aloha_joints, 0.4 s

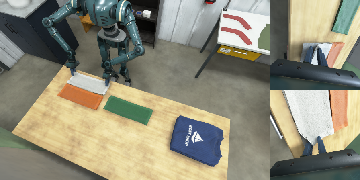R joints 71 44 -118 98 -161 43 7, 504 -208 827, 58 8 -81, 81 0 58, 17. L joints 51 40 -90 99 -163 62 170, 499 178 831, 58 4 -81, 81 -2 58, 17. Torso joints 492. Base. Camera 1002 686 1936, -43 -19 -88, -35 93 -3
[0.884, 0.705, -1.570, 1.727, -2.846, 1.082, 2.973, 0.15, 1.241, 0.764, -2.057, 1.711, -2.802, 0.744, 0.118, 0.16, 0.492, 0.000, 0.000, 0.000]

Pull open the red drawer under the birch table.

[0.818, 0.721, -1.483, 1.759, -2.837, 1.119, 2.911, 0.15, 1.255, 0.785, -2.068, 1.744, -2.773, 0.749, 0.102, 0.16, 0.494, 0.000, 0.000, 0.000]
